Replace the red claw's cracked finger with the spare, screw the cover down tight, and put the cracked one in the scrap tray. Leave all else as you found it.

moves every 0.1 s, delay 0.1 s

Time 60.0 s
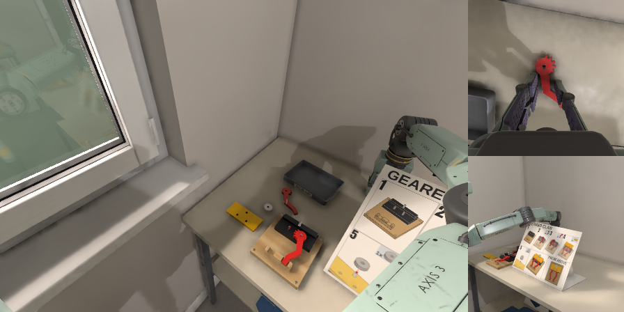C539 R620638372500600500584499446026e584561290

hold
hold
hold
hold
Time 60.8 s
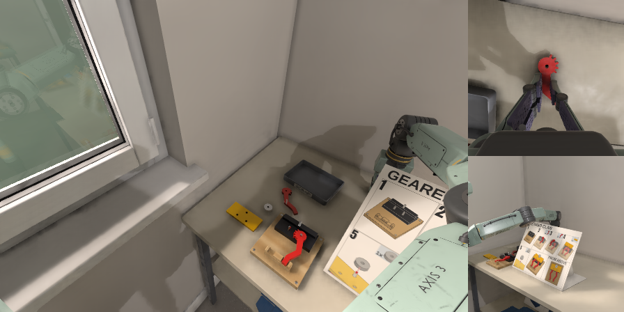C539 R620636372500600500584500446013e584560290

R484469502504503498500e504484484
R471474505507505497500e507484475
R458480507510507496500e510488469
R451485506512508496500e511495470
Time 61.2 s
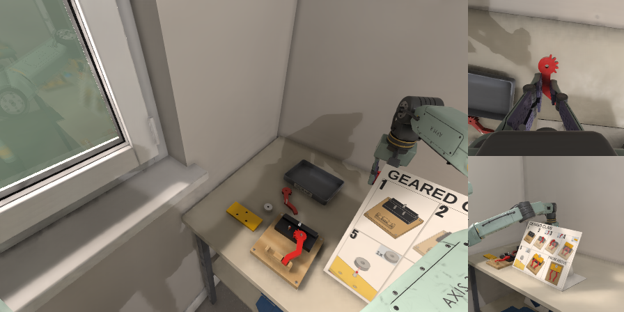C539 R613622373504600506582500442013e586553283

R451488504512509497500e510501475
R450491499510509498500e507500480
R450494493507508499500e505500485
R452496486504507501500e504502488
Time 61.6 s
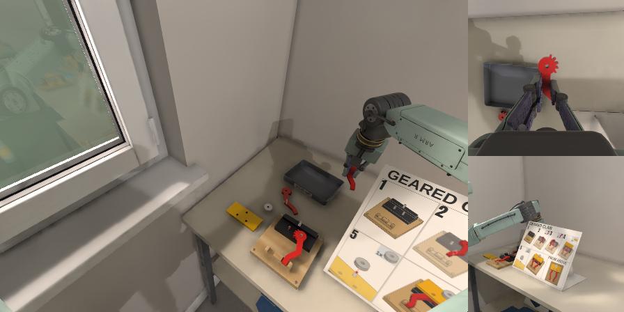C539 R591617375513597522573506432013e589551271

R453498479501506503500e503501489
R456501474498506504500e505508492
R459503470496505504500e504507494
R461504468494505504500e502501494
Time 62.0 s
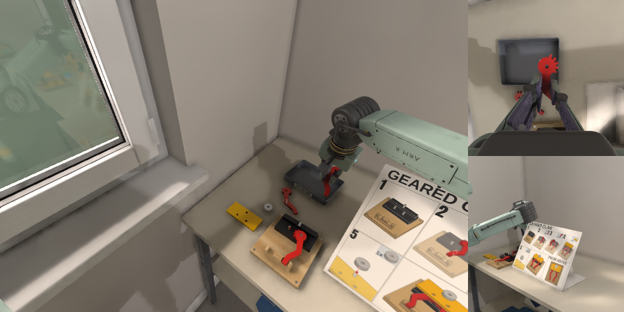C539 R570616366513596524566510425013e591552266

R462504465493505505500e500496494
R462505464492504506500
R462506464492504506500
R463506464492505505500
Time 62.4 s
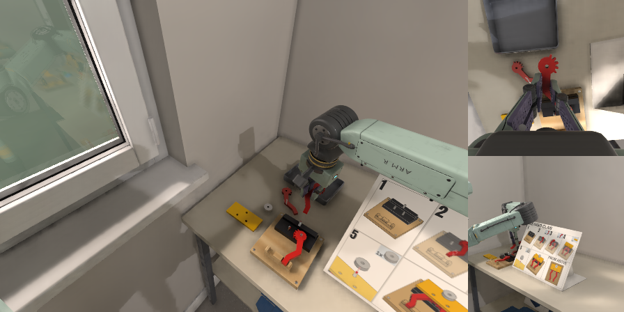C539 R553617351508599515560507420013e592551263

R463506463492505505500e502505500
R465505465492504505500e504516505
R469507471493503504500
R479513481495502503500
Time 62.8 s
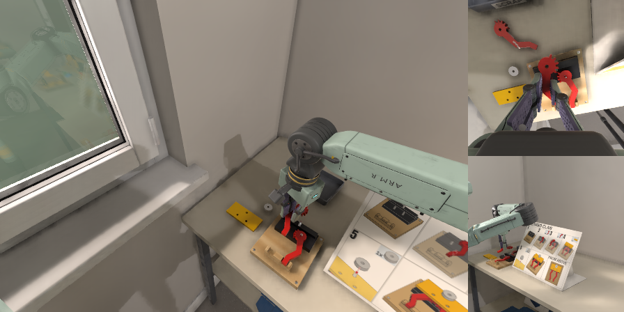C539 R537619336502600505554503416013e592553263

R491517491497501502500
R497512497
hold
R500500500
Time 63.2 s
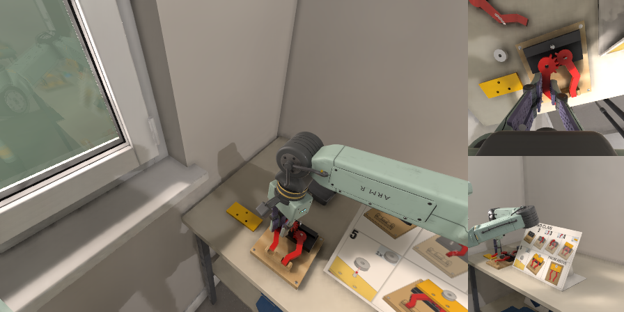C539 R531625330499600500552501415013e593556264

hold
R500501500
R500504500500501499500
R500507500
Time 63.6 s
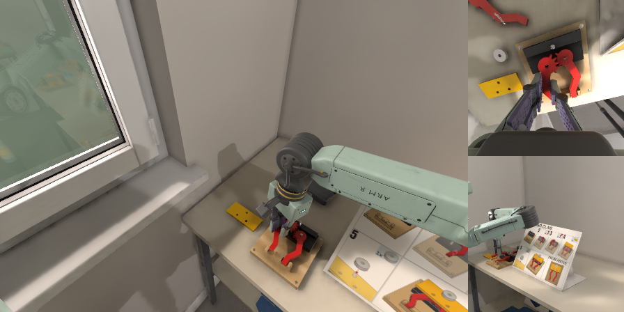C539 R531625330499600500552501415013e593556264

R501509500
R501509500
R500508500499500500500
R500508500
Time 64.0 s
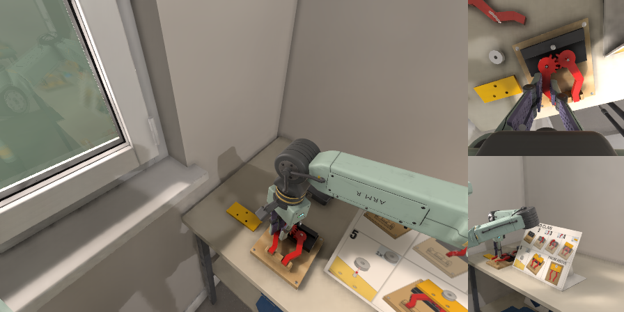C539 R531629330500600500552500414013e593557265

hold
hold
R500501500
hold
R500501500500500500513
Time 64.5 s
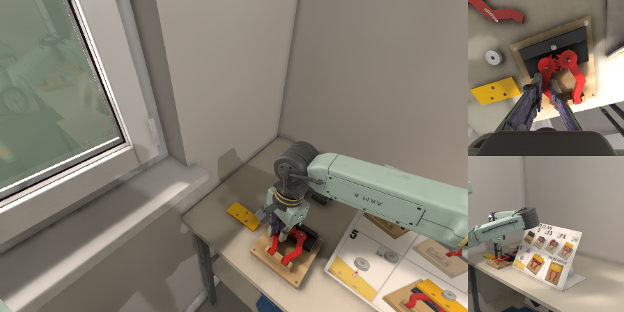C539 R531631330500600500552500414013e593558266

hold
hold
hold
R500498500
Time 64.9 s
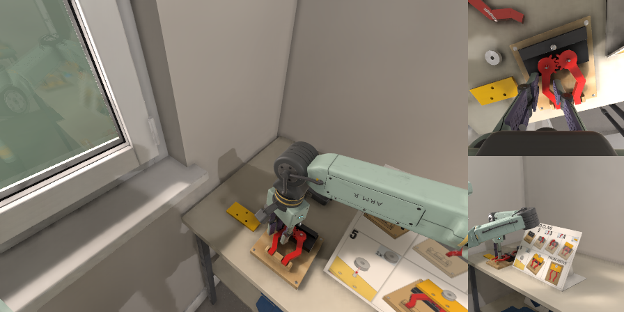C539 R531631330500600500552500414026e593558266

R500487501
R498477502501499500540
R490477507505496500540
R481484514508493499540
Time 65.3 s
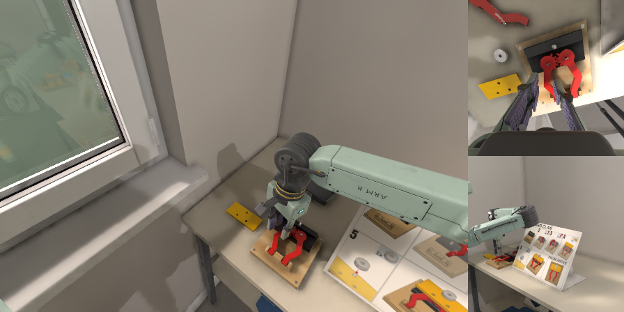C539 R530624331500600501553501415028e593556265

R474494519510490499540
R470501522512488499540
R469504523513488498540
R470504522513488498540
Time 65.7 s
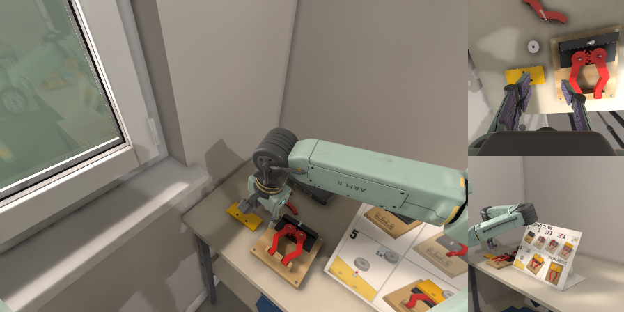C539 R518622340501598518566513426061e590554273

R475503518511490498540
R482502513508493498540
R490501507505496499537
hold
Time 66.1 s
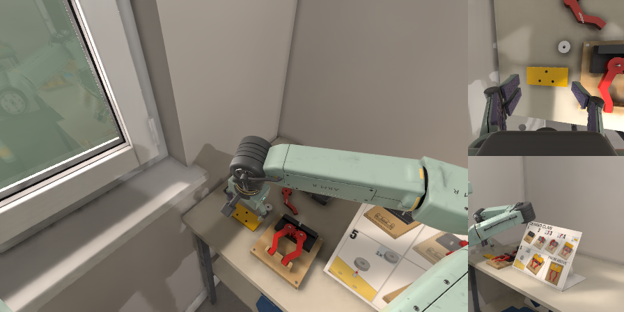C539 R508623347501595532576520438096e586554283

hold
R500500500
R500501501
R500505502496500500500
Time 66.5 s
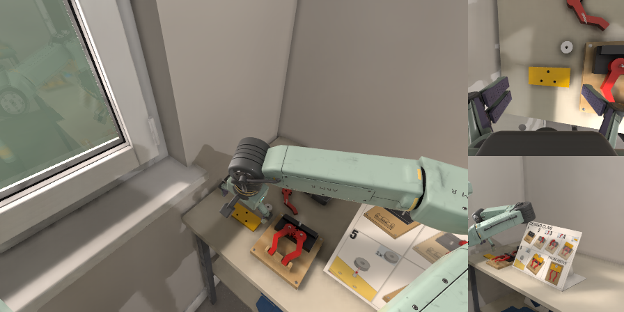C539 R508623347501595533576521438120e586554283

R500510503491500500500
R500515505488500501500
R500518505486500501500
R500518505485500500500
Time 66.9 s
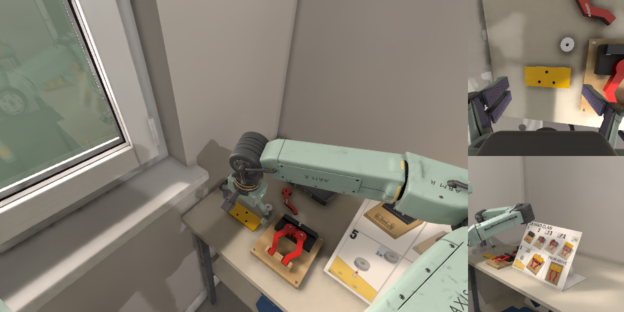C539 R508630349500599516576511435120e583557290

R500516505487500500500
R500516504491500500500
R500517502494500500500
R500516501
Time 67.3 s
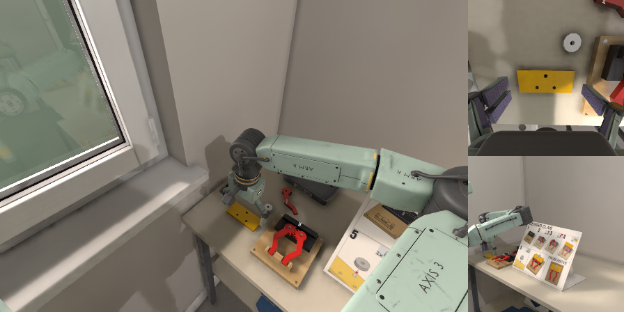C539 R508636351500600501576501435120e580561296

R499515500
R500509500
hold
hold
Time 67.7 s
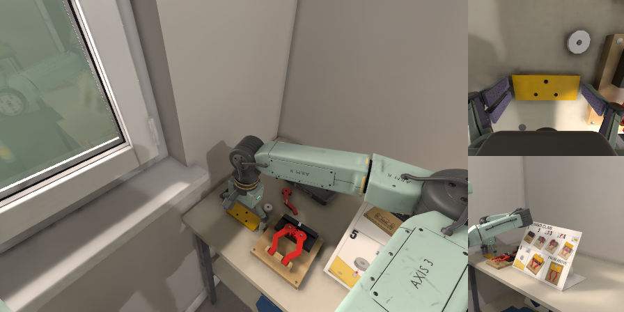C539 R508641351500600500576500435120e580564298

R500500500500500500460
R500500500500500500460
R500500500500500500460
R500500500500500500460
R500500500500500500460
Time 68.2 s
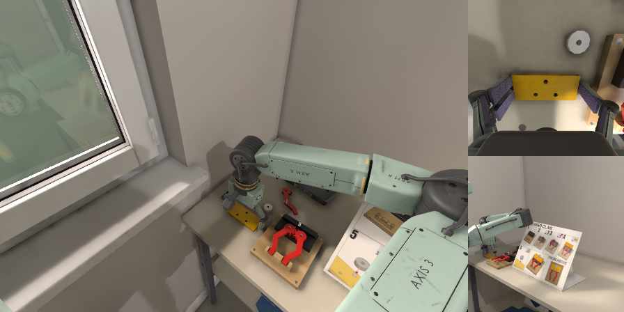C539 R508641351500600500576500435108e580564298

R500500500500500500490
R500500500500500500490
R500500500500500500490
hold
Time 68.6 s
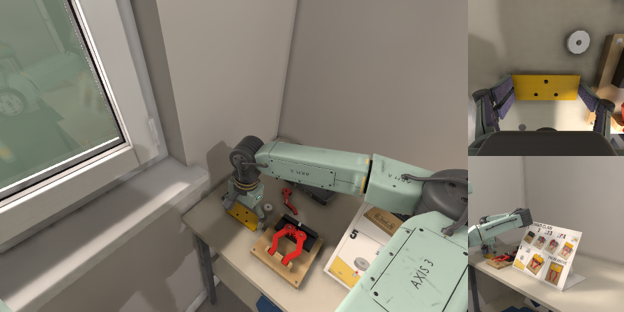C539 R508641351500600500576500435107e580564298

hold
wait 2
R500488500
R500476500
R501471500
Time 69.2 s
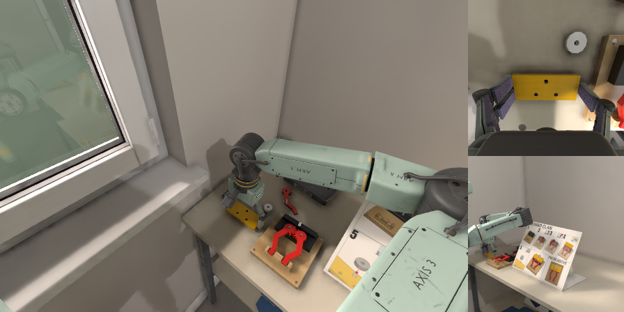C539 R508638351500600500576500435107e580563297

R503470499
R510472496
R518476492
R529485486
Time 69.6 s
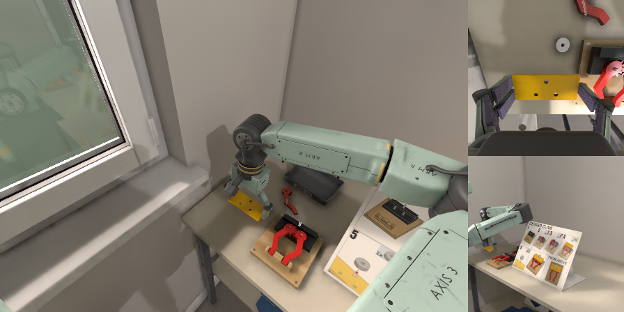C539 R511625349500600500576501435107e581557294

R538493482
R542498481
R543500480
R542500480
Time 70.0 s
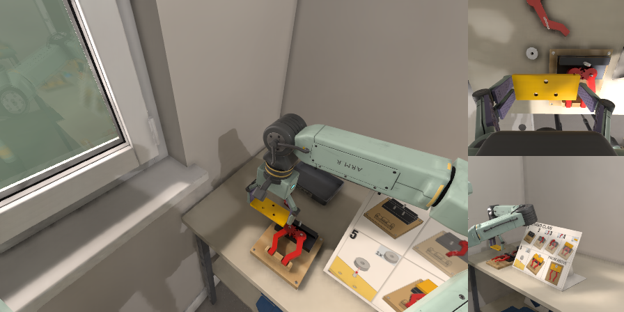C539 R528622342499600500576501435107e589556278

R539501482
R529505487
R518509492
R507507497
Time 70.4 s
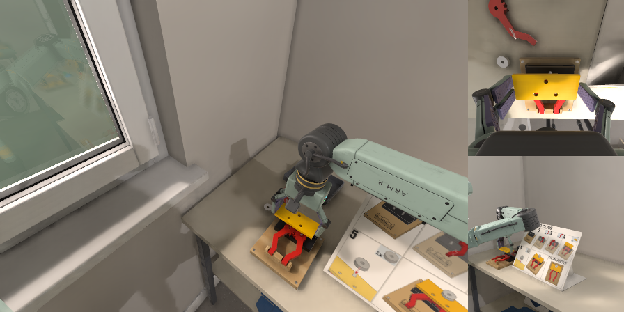C539 R543624334499600500576501435107e595559259

R502503499500501499500
hold
hold
R500504500500499500500
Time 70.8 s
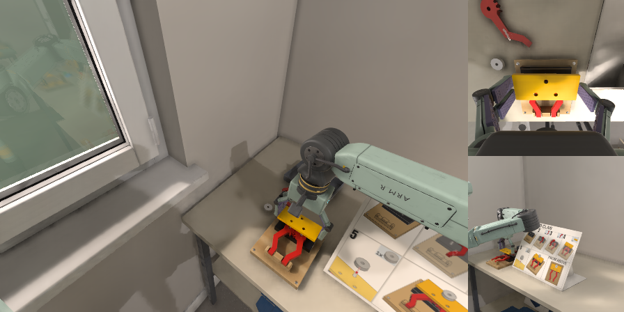C539 R544625334500600500575500434107e595559259

R500508500
R500510500
R500509501
R500509500
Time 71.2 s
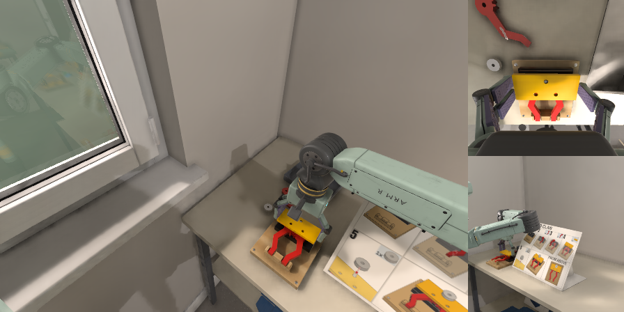C539 R544628334500600500576500435107e595561259

R500509500
R500505500
hold
R500501500
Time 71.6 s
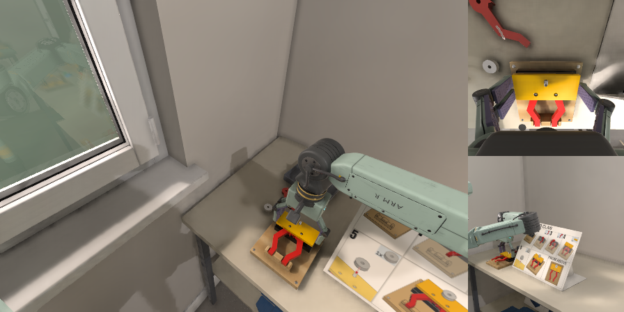C539 R544631334500600500576500435107e595562260

hold
R500501500499500499513
hold
hold
hold
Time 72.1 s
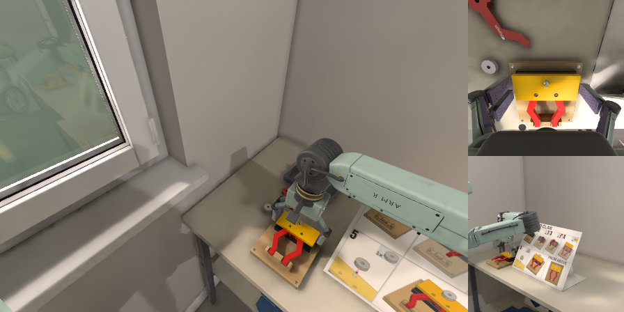C539 R544631334501600500576499435118e595562261

R500497500
R499487501501500500500
R497478504502500500460
R488479514507499499460
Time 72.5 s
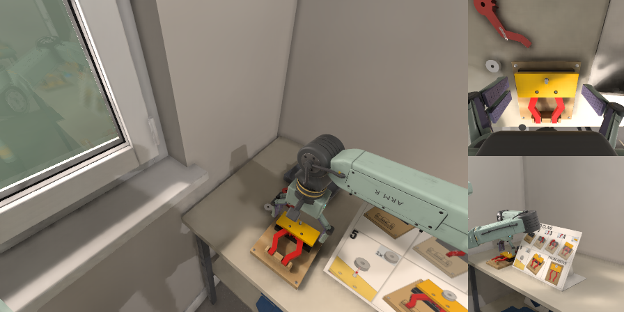C539 R543628335501600501576500435120e595561260

R478486525512500498460
R471494532515500498460
R470498533517500498460
R474500529515500498460
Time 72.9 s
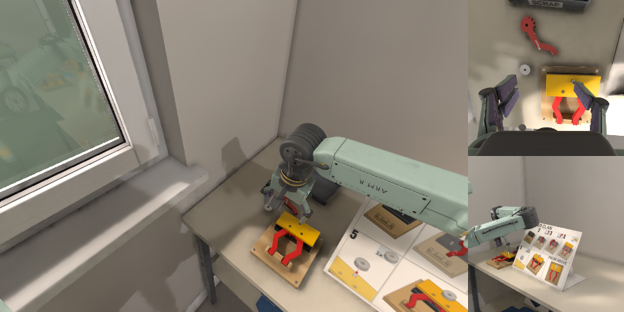C539 R532622348504597522576511436090e592557269

R481500522511500498460
R489500512507499499500
hold
R500500500
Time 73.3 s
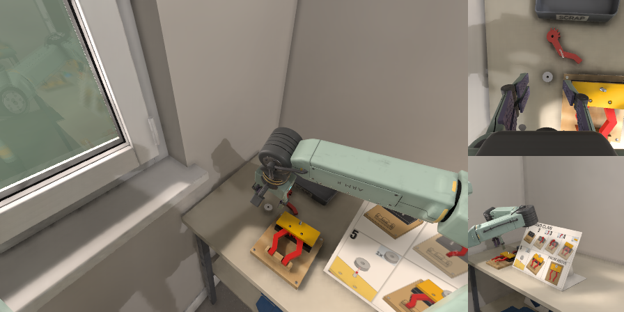C539 R527622354506594532577516438058e590557274

hold
R500501501499500500494
R500504502496500501500
R501508503492500502500
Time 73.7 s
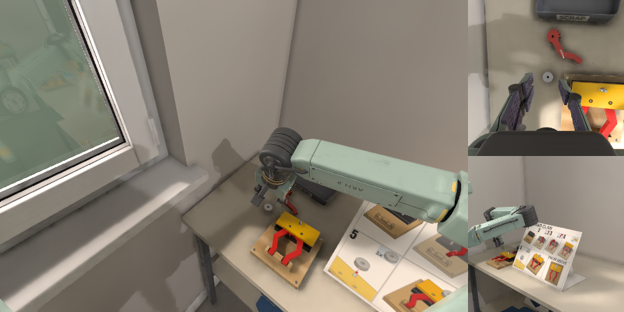C539 R527623354506595531577516438044e590557274

R501511504488501502500
R501513505486501502500
R501514506486500503500
R501514506487500503500
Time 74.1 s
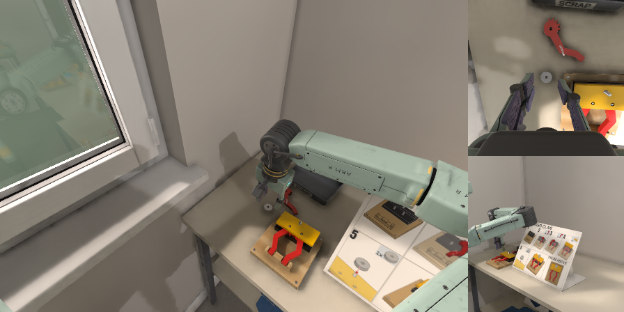C539 R527628356502599513576507435044e588559281

R501514504490500501500
R500515502494500500500
R500516501497500500500
R501515501
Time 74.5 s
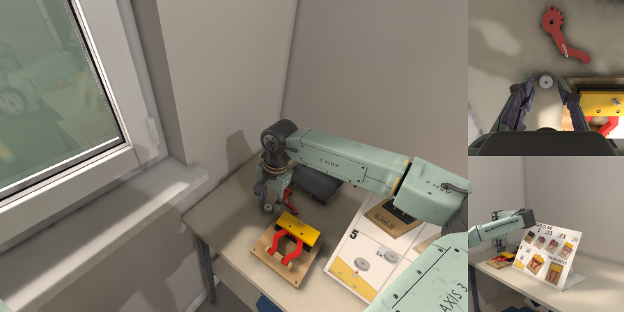C539 R527634357500600500576500435044e586563289

R500509500
hold
hold
R500500500500500500460
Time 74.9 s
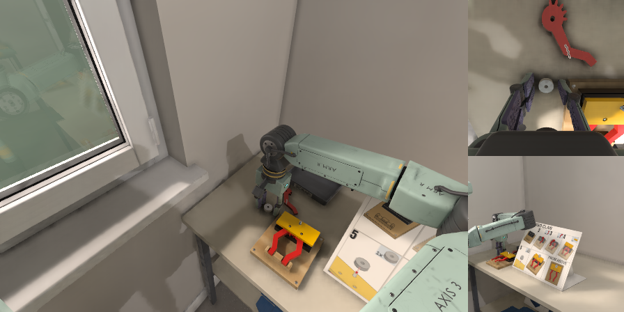C539 R527638358500600500576499435044e586565290

R500500500500500500460
R500500500500500500460
R500500500500500500462
hold
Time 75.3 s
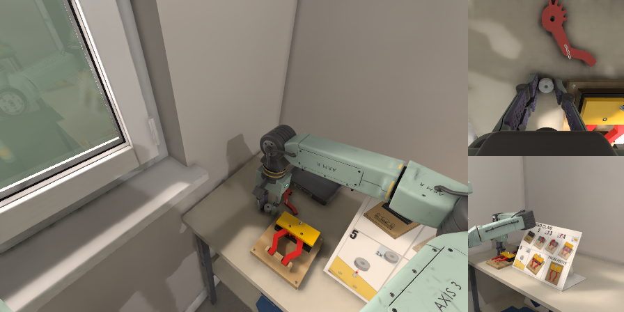C539 R527638358500600500576499435026e586565290

hold
hold
hold
hold
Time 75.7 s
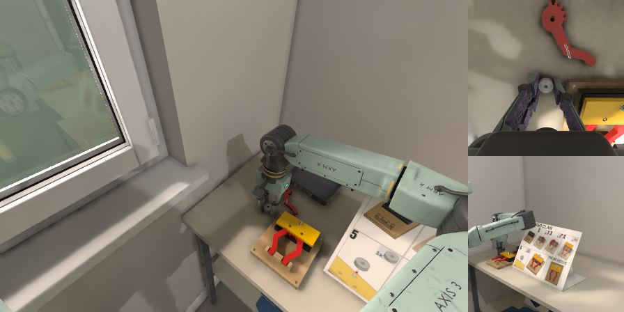C539 R527638358500600500576499435025e586565290

hold
R500488500
R500476500
R501470499
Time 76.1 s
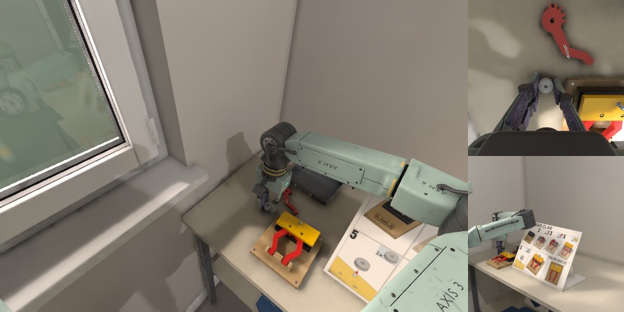C539 R527634358500600500576500435025e585564289

R502470498
R507472493
R512475486
R520484477
